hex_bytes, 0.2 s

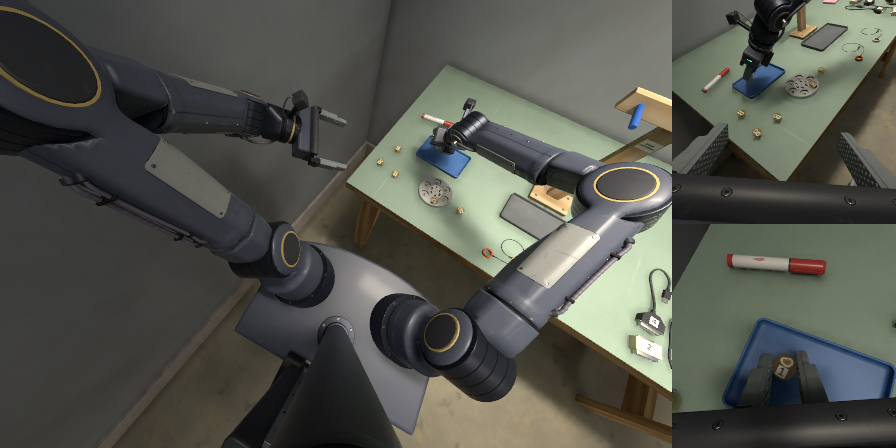R 368 630 546, 13 83 54, 97 0 -24, 23. L 12 455 391, 86 51 10, -1 20 -98, 110. Camera 676, 0 93 36, 100 0 0

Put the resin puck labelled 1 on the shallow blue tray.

7AF7FD878800800800FC9800800800800800800000
